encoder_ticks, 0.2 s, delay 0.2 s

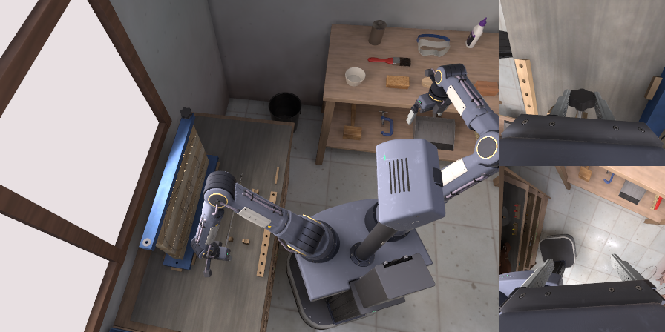R joints 9 -1 -4 98 -20 79 -10, 355 -370 400, 0 0 -100, 0 -100 0, 110. L joints 42 39 -46 109 40 38 45, 139 518 69, -3 -19 -98, 43 89 -19, 44. Torso joints 595. Base. Camera -218 361 1517, 46 -4 -89, -26 -96 -9
2152,2034,1998,3164,1821,2947,1930,110,2531,2497,1527,3292,2504,2485,2558,44,595,0,0,2048

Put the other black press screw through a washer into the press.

2153,2034,1998,3164,1822,2947,1929,110,2500,2468,1493,3295,2469,2518,2586,34,595,0,0,2048
